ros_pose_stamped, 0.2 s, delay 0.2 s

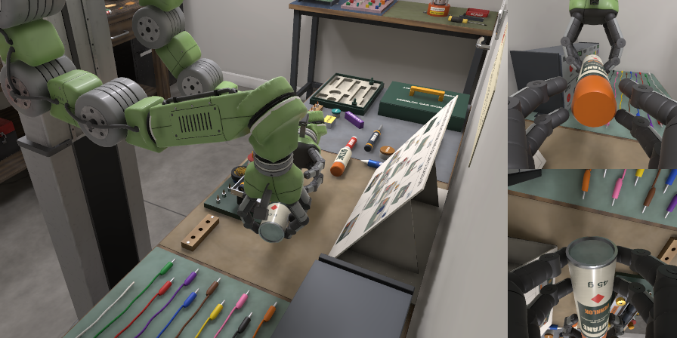R 533 -131 1039, -6 22 -97, -96 -26 0, 36, tips 19 -26 146, 18 26 146, -18 27 146, -18 -27 146. L 497 10 1034, 25 -97 3, -97 -25 0, 51, tips 19 34 146, 18 -33 146, -18 -33 146, -18 33 146. Base. Camera 791 -670 1551, -41 72 -56, 87 49 1
right_pose: {position: {x: 0.5329, y: -0.1309, z: 1.0390}, orientation: {x: -0.789, y: 0.603, z: 0.092, w: 0.069}}
right_gripper: {position: 0.0361}
right_thumb: {thumb_x: 0.0186, thumb_y: -0.0259, thumb_z: 0.1456}
right_index: {index_x: 0.0184, index_y: 0.0262, index_z: 0.1461}
right_middle: {middle_x: -0.0184, middle_y: 0.0269, middle_z: 0.1459}
right_ring: {ring_x: -0.0184, ring_y: -0.0269, ring_z: 0.1457}
left_pose: {position: {x: 0.4971, y: 0.0096, z: 1.0341}, orientation: {x: 0.550, y: -0.426, z: 0.568, w: 0.440}}
left_gripper: {position: 0.0509}
left_thumb: {thumb_x: 0.0187, thumb_y: 0.0335, thumb_z: 0.1462}
left_index: {index_x: 0.0184, index_y: -0.0333, index_z: 0.1463}
left_middle: {middle_x: -0.0184, middle_y: -0.0330, middle_z: 0.1460}
left_ring: {ring_x: -0.0184, ring_y: 0.0331, ring_z: 0.1460}
base: {forward: 0.0000, left: 0.0000, turn_left: 0.000}

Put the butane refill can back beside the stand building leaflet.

right_pose: {position: {x: 0.5328, y: -0.1307, z: 1.0394}, orientation: {x: -0.784, y: 0.610, z: 0.092, w: 0.070}}
right_gripper: {position: 0.0212}
right_thumb: {thumb_x: 0.0184, thumb_y: 0.0119, thumb_z: 0.1258}
right_index: {index_x: 0.0184, index_y: -0.0267, index_z: 0.1121}
right_middle: {middle_x: -0.0174, middle_y: -0.0251, middle_z: 0.1130}
right_ring: {ring_x: -0.0184, ring_y: 0.0251, ring_z: 0.1135}
left_pose: {position: {x: 0.4865, y: 0.0626, z: 1.0372}, orientation: {x: 0.563, y: -0.424, z: 0.564, w: 0.431}}
left_gripper: {position: 0.0510}
left_thumb: {thumb_x: 0.0182, thumb_y: 0.0337, thumb_z: 0.1463}
left_index: {index_x: 0.0184, index_y: -0.0340, index_z: 0.1463}
left_middle: {middle_x: -0.0184, middle_y: -0.0328, middle_z: 0.1460}
left_ring: {ring_x: -0.0184, ring_y: 0.0327, ring_z: 0.1460}
base: {forward: 0.0000, left: 0.0001, turn_left: 0.000}
